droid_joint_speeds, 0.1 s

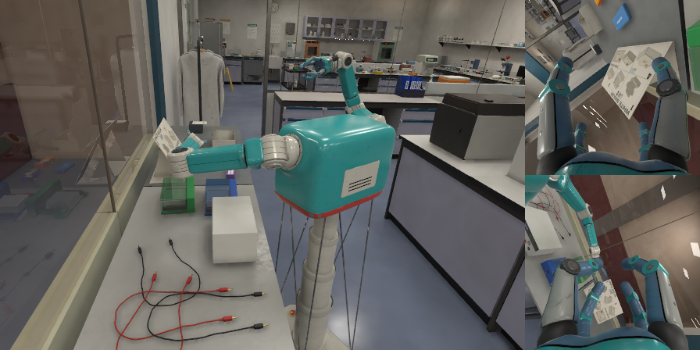R joints 71 52 0 115 114 -71 77, 339 -122 651, 13 97 -21, 95 -6 32, 39, tips 0 -27 123, 26 0 123, 0 26 123, -26 0 123. L joints 54 60 -56 90 38 -23 56, 674 278 270, 86 -35 -36, -41 -6 -91, 126, tips 0 72 123, 73 0 123, 0 -73 123, -73 0 123. Torso joints 564. Base. Camera -755 919 813, 73 -55 -41, -59 -81 5

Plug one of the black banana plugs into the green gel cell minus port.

[0.02, 0.00, 0.00, 0.00, 0.00, 0.00, 0.01, 0.68, 0.000, 0.000, 0.000, 0.000, 0.000, 0.000, 0.000, 0.000, 0.000, 0.000, 0.000, 0.000, 0.34, -0.25, -0.39, -0.25, 0.55, -1.09, 0.09, 0.00, 0.000, 0.000, 0.000, 0.000, 0.000, 0.000, 0.000, 0.000, 0.000, 0.000, 0.000, 0.000, -0.003, 0.000, 0.000, 0.00]
